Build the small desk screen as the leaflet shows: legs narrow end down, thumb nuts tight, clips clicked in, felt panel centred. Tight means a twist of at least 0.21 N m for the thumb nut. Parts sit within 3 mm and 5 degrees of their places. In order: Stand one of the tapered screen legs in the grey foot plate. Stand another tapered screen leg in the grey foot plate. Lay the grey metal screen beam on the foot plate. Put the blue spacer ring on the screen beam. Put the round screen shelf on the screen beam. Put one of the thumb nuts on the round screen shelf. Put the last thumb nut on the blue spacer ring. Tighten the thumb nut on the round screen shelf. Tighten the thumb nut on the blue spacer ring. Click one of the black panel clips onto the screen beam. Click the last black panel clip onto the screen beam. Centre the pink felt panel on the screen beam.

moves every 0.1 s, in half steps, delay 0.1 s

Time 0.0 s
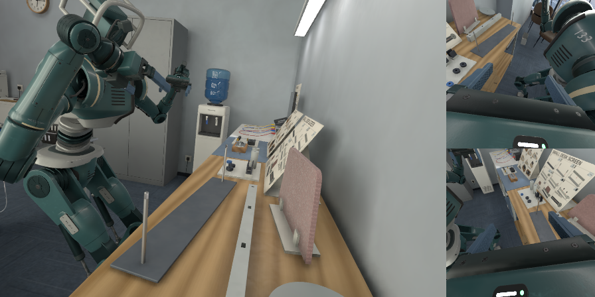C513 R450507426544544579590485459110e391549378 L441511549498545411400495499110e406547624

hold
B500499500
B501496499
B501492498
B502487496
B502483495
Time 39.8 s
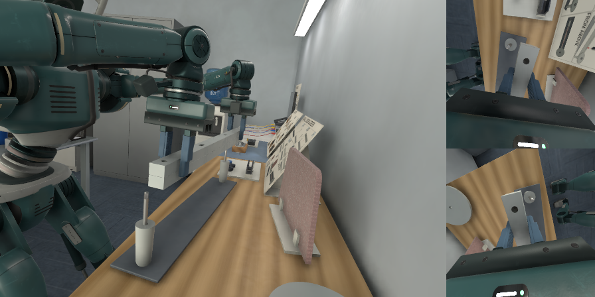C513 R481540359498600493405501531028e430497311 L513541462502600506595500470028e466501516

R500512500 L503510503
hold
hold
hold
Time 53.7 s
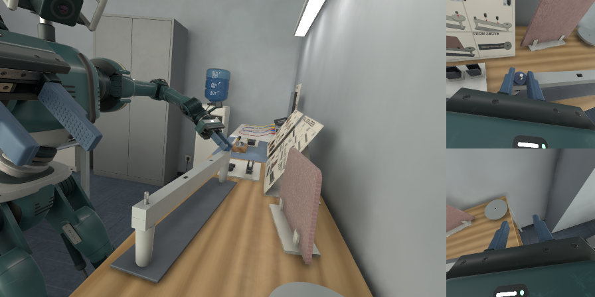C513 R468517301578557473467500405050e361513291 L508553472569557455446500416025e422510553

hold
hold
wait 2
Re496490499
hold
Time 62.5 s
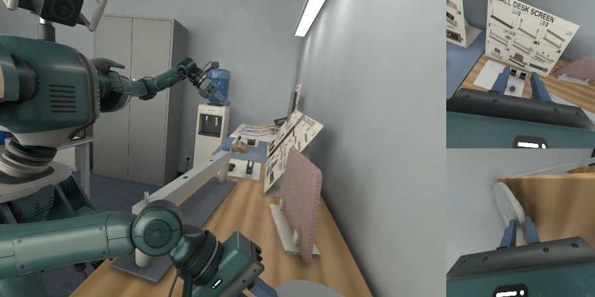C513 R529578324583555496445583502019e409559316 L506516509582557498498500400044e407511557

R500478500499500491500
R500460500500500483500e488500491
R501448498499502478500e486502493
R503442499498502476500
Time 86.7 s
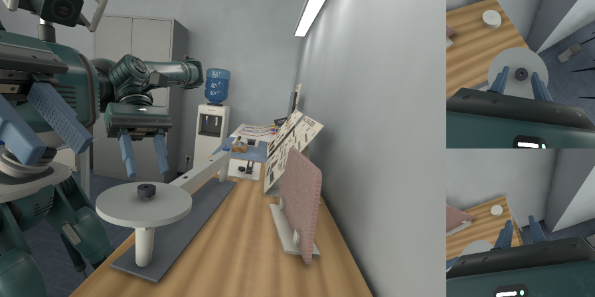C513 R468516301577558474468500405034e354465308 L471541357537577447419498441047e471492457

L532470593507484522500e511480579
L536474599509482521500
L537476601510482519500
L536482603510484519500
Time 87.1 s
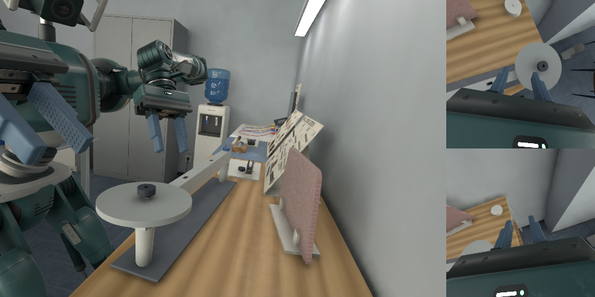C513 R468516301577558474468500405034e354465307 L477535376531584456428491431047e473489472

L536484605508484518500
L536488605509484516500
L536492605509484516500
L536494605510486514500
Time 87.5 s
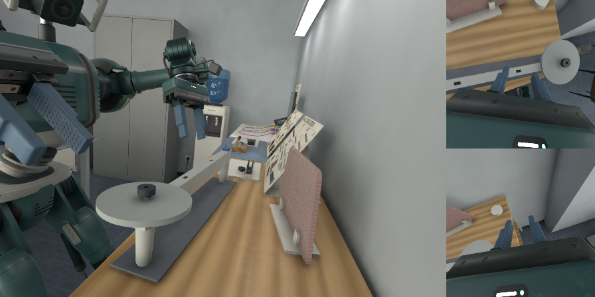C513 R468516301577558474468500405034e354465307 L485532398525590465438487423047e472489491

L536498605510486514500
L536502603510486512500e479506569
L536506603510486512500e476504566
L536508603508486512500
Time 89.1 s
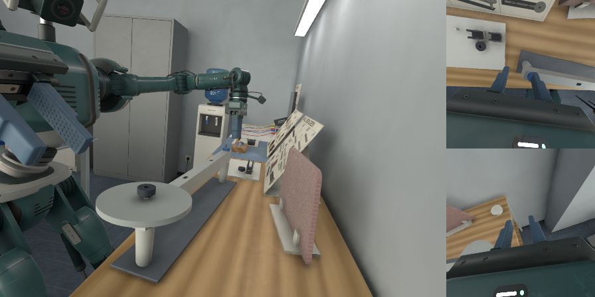C513 R468516301577558474468500405034e354465307 L516546485505599491471493404047e453500533

L536544592507490505500
L537550590509492505500
L534554581509492505500
L527558565507490505500
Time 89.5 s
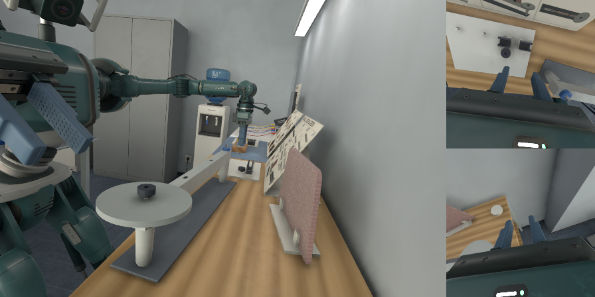C513 R468516301577558474468500405034e354465307 L524556504502600497478497403047e453503535

L517556545506492502500
L508546520
L503532503
L501520498
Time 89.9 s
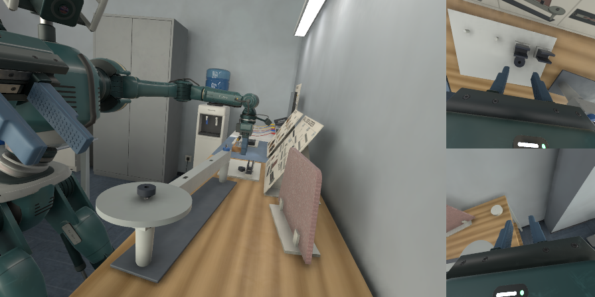C513 R468516301577558474468500405034e354465307 L527567512500600500482500402047e454508533

L501510498
hold
hold
hold
L501524503
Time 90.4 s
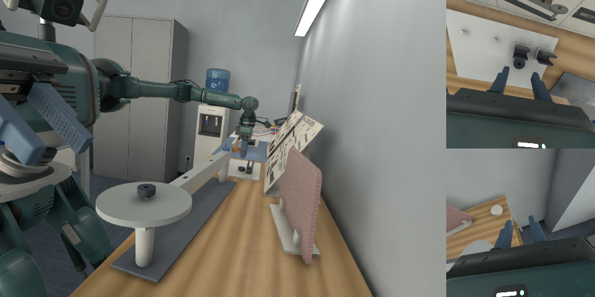C513 R468516301577558473468500405034e354465307 L527568512500600500482500402047e454508533

L500548504
L500558504
L501554503500498500500
L500546500
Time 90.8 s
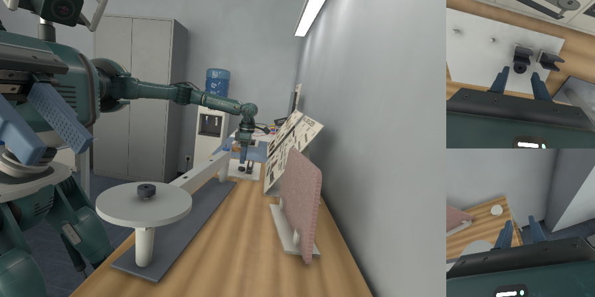C513 R468516301577558474468500405034e354465307 L527576512500600500482500402047e455511533

L500536500
L500524500e503502497
L502514501
hold
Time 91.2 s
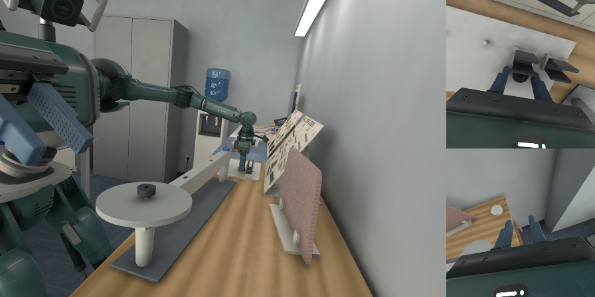C513 R468517301577558474468500405034e354465308 L527584513500600500483500402047e455513532

hold
hold
L498500499500500500494
hold
L500500500500500500494
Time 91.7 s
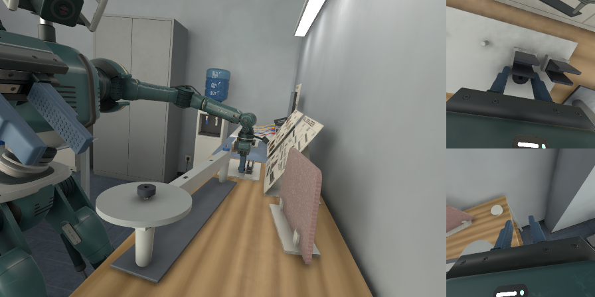C513 R468516301577558474468500405034e354465308 L527585512500600500483500402042e456513531

hold
L500500500500500500494
hold
L500500500500500500494
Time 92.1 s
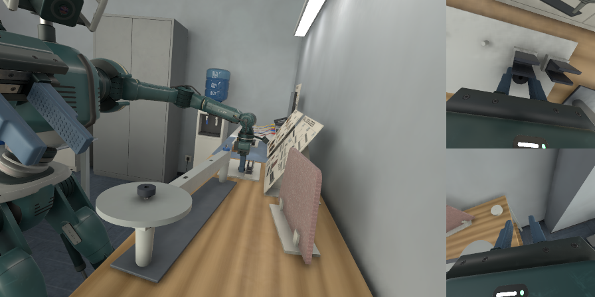C513 R468516301577558473468500405034e354465308 L527585512500600500483500402031e456513532

hold
L500500500500500500494
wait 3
L498480499
L494462500
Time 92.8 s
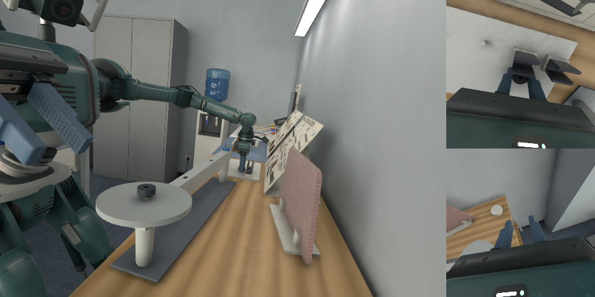C513 R468516301577558474468500405034e354465308 L527585512500600500483500402030e455513532

L474456495500498500500
L448460489
L427456484500498500500
L420454481
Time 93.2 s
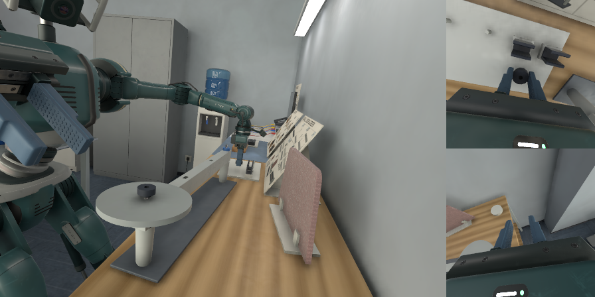C513 R468517301577558474468500405034e354465308 L521577511500600500483500401030e451510536

L427460479499502502500
L442472483501504503500
L467484490
hold
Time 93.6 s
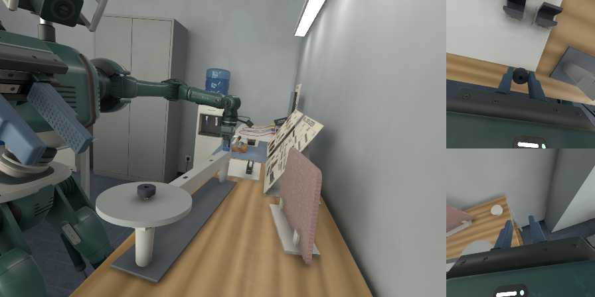C513 R468516301577558474468500405034e354465308 L507569507501600500483500402030e441508544

L498500499
hold
B500500501
B500501508
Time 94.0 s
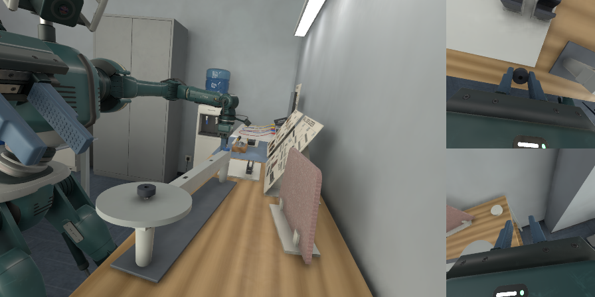C513 R468516301577558474468500405034e354465308 L505568507500600500482500402030e440508545

B501503520
B501506536
B502508549
B502510560
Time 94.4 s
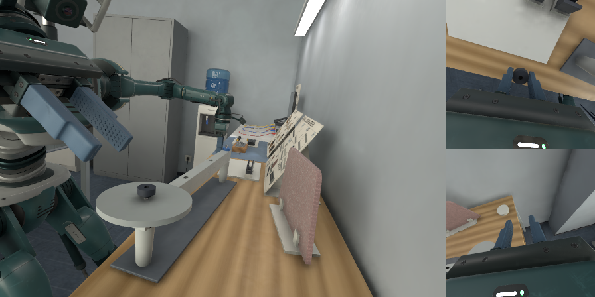C513 R478517309579558479475500403034e361465308 L499568518500600501490501401030e434508549

B503511569
R500500500 B502512574
B502511574
B502511573
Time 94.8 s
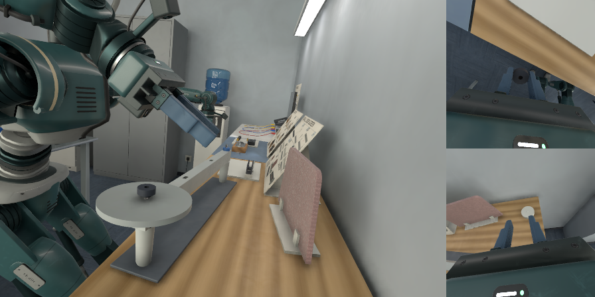C513 R501517337582558496495500400034e385465311 L480568546500600500510500401030e410508563

B503510568
B502509560
B502508549
B501506536
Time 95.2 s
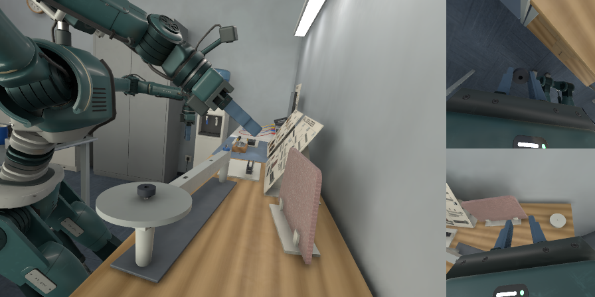C513 R518516369581558513515500401034e414465322 L454568569500600500530500405030e379508572

B501503520
hold
hold
hold
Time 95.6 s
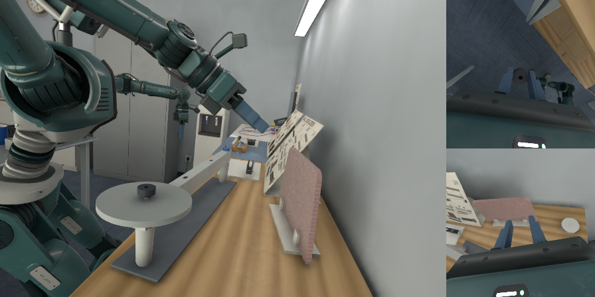C513 R520517375580558515519500402034e418465324 L450568572500600500534500406030e374508573

hold
hold
R491504497487490506513 L516494474500494500500
R480510490472478513500 L534488449500488500500
R466516483459468519500e480478514 L546482428500486500500
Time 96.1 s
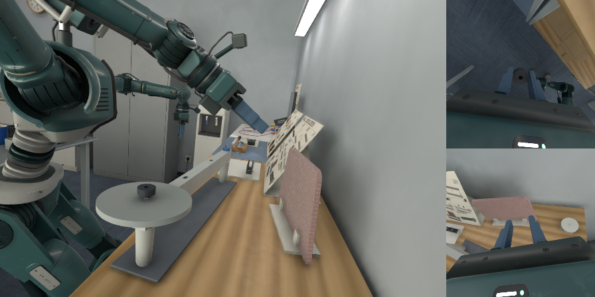C513 R520517375579559516522497402036e417464325 L451568570500600500535500406030e375508573

R451520477454460521500e478518485 L552478417500486500500
R438522473452454525500e472532472 L553476409500484500500
R428524469452448527500e470528478 L553474404500484500500
R425524468455444528500 L553474402498484499500
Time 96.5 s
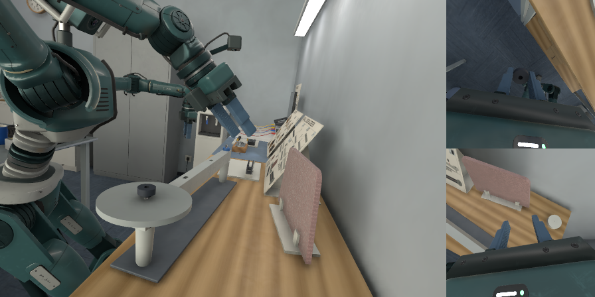C513 R508521369562577513553471420047e410465323 L462563551500600501547501412030e392505570

R421524464457442529500 L551472402498484499500
R420522462461440530500 L551472402500484500500
R420520464463438531500 L550472401500486500500
R420516464467436532500 L550470399500486500500e577480454
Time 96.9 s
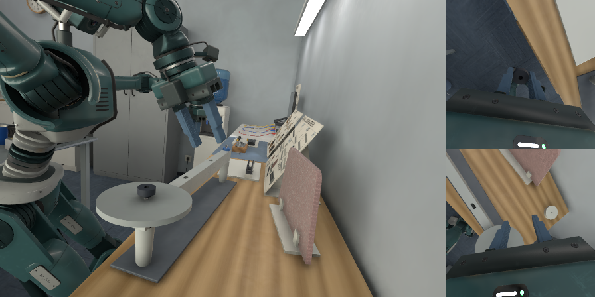C513 R494526363543590510582466454047e405469321 L472558533500600500555500417030e404503565

R421516466472436535500 L548470400498486499500e578476446
R426514468477436534500 L548472400498486499500
R434512471481438534500 L549472403500488500500
R450510479487446529500 L550472401500490500500
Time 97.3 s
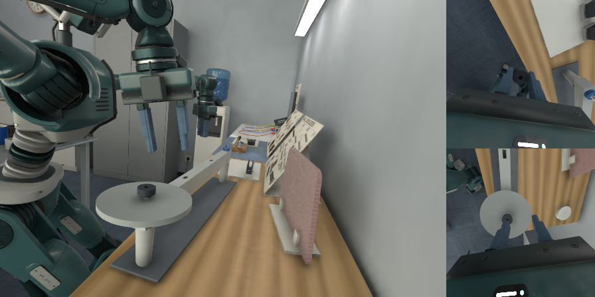C513 R476529356515599504599485508047e401472320 L484551509500600500565500424030e424498550

R469512486492458522500 L548472400500490500500
R483518494495476513500 L548474398498490499500
R493526497498492506500 L550474401499490497500
R498524499 L551474404501490498500
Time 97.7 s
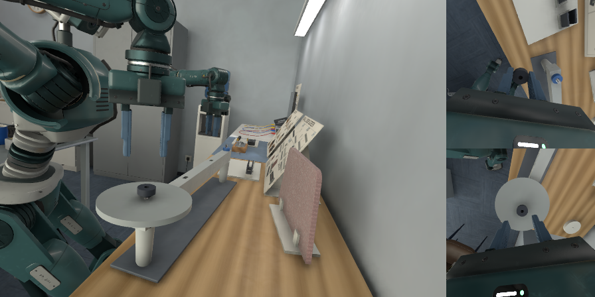C513 R470532353501600500594499533047e403474319 L493546491499600500570501428030e434496537

R501516498 L550474406501490498500
L539484423500492500500
L528494448498492499500
L515508476
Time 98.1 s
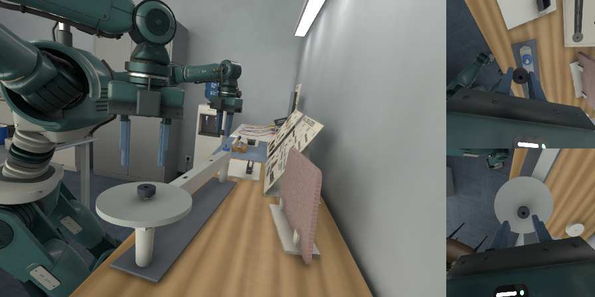C513 R469535353500600500594500534047e403474318 L503541471499600500574501433030e443493517

L507520492
L501520498
L499512502
L499506502
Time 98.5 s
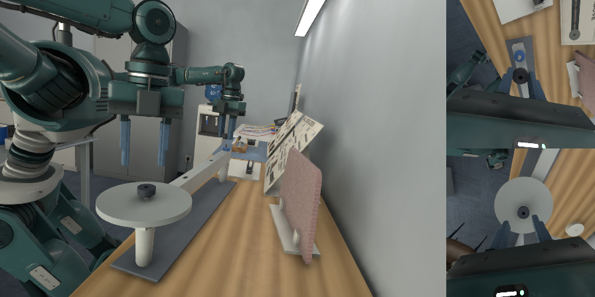C513 R470535353500600500594500533047e403474318 L505544468500600499576500435030e445495513

hold
L500500500
hold
hold
L505504510
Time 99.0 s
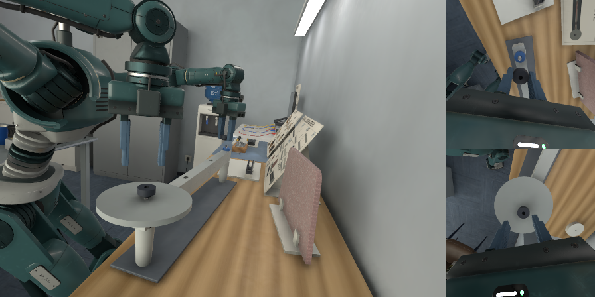C513 R469535353500600500594500533047e403474318 L505544468500600499576500435030e445495514

L509512521
L512516526
L512516526
L506512517
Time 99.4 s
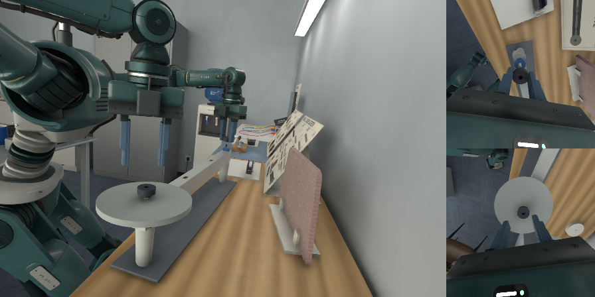C513 R470535353500600500594500533047e403474318 L506547472500600499576500435030e444496515

L502510507
L500508500
L499508497
L499510497
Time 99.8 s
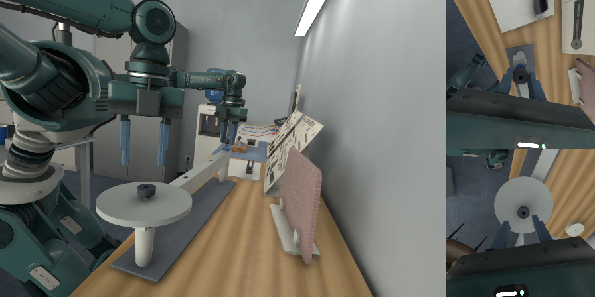C513 R469535353500600500594500533047e403474318 L507549474500600499576500435030e444498516

L498510499
L500510500
L500512500
L500510500
